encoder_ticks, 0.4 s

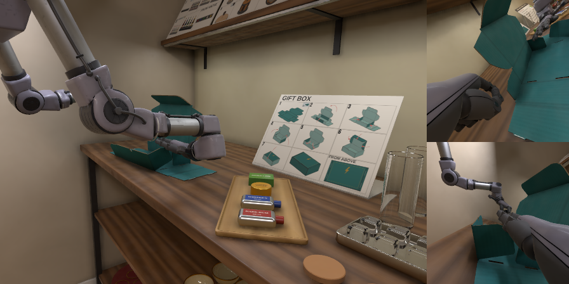R joints 17 7 68 80 -91 -72, 442 -94 21, -24 61 -76, 31 78 54, 30, tips 56 104 75, 30 143 97, 5 153 102, -20 145 97, -44 121 86. L joints 15 20 87 60 -70 -53, 553 284 71, 14 -19 -97, -64 74 -23, 0, tips 33 -78 95, 26 -107 124, 5 -41 64, -11 -38 58, -27 -36 54. Torso joints 658. Base. Camera -101 -837 266, 72 67 -18, 69 -73 1
2239,2123,2824,2957,1012,1226,30,56,104,75,30,143,97,5,153,102,-20,145,97,-44,121,86,2219,2279,3038,2726,1246,1449,0,33,-78,95,26,-107,124,5,-41,64,-11,-38,58,-27,-36,54,658,0,0,2048

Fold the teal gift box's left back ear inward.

2242,2120,2789,2939,1006,1265,30,56,104,75,30,143,97,5,154,102,-20,145,97,-40,107,100,2212,2182,3022,2557,1201,1535,0,33,-78,95,27,-111,122,5,-41,64,-11,-37,58,-27,-36,54,657,0,0,2048
